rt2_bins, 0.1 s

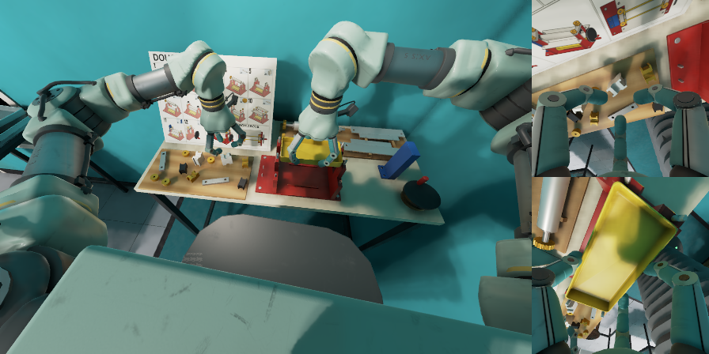R 442 -45 141, 0 1 -100, -100 -7 0, 82, tips 0 -65 146, 33 26 146, -32 25 146. L 472 216 92, 0 0 -100, 23 -97 0, 40, tips 0 28 133, 24 -14 133, -24 -14 133. Base. Camera 97 14 510, 56 10 -83, 18 -98 0

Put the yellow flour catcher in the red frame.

0 128 128 120 128 128 128 136 128 128 128 128 128 128 128 128 128 128 128 128 128 128 128 184 128 128 128 128 128 128 128 128 128 128 128 128
